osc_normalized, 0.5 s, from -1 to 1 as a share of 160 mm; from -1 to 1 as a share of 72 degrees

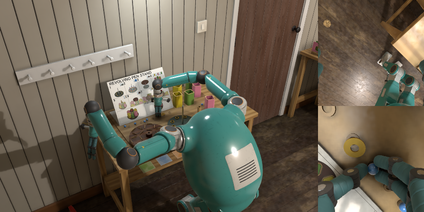R 577 2 810, 0 1 -100, -82 58 1, 7, tips 0 -12 146, 12 12 147, -12 12 147. L 262 548 1009, 0 0 -100, 61 -79 0, 126, tips 0 75 145, 12 -74 147, -12 -74 147. Base. Camera -886 885 1998, 71 -43 -55, -54 -84 -3

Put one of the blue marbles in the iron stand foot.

[-0.088, -0.016, 0.226, -0.001, 0.000, 0.021, 1.00, 0.000, 0.000, 0.000, 0.000, 0.000, 0.000, 0.000, 0.000, 0.000, 0.000, 0.000, 0.000, 0.000, 0.000, 0.000, -1.00, 0.000, 0.000, 0.000, 0.000, 0.000, 0.000, 0.000, 0.000, 0.000, 0.000, 0.000, 0.000]
